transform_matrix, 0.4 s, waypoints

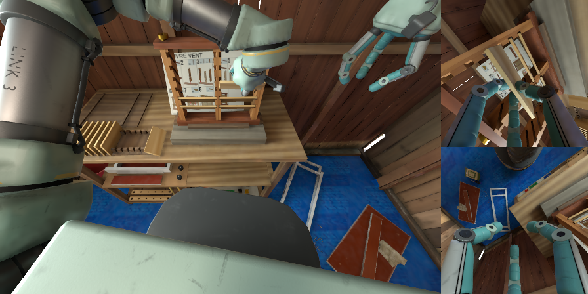R 486 -260 385, 0 -1 -100, 82 58 -1, 49, tips 0 -33 147, 28 16 147, -28 16 147. L 573 12 304, 71 13 -69, -68 -11 -73, 12, tips 0 10 147, 13 -9 147, -13 -9 147. Base. Camera 100 11 562, 60 10 -80, 16 -99 0
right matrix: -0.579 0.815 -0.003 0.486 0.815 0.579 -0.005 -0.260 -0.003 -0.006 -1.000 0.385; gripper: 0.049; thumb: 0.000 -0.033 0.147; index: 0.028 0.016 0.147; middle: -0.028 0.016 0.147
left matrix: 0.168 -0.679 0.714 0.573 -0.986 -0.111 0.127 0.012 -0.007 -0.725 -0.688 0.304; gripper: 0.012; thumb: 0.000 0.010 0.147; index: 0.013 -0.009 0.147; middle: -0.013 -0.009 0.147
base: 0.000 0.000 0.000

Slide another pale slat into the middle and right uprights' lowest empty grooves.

right matrix: -0.579 0.815 -0.003 0.486 0.815 0.579 -0.005 -0.261 -0.003 -0.006 -1.000 0.385; index: 0.029 0.015 0.147; middle: -0.028 0.015 0.147
left matrix: 0.184 -0.642 0.744 0.601 -0.983 -0.135 0.127 0.018 0.019 -0.755 -0.656 0.281; gripper: 0.000; thumb: 0.000 -0.003 0.141; index: 0.011 -0.002 0.145; middle: -0.010 -0.001 0.144
